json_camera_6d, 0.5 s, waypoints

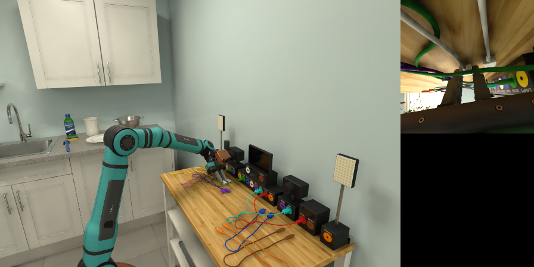R 130 267 1252, 43 79 -44, 84 -17 52, 18. Camera 1482, -3 -96 -27
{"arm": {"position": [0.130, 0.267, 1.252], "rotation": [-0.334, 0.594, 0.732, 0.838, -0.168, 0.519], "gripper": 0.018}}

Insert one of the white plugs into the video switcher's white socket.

{"arm": {"position": [0.122, 0.171, 1.206], "rotation": [-0.363, 0.596, 0.716, 0.808, -0.182, 0.561], "gripper": 0.010}}
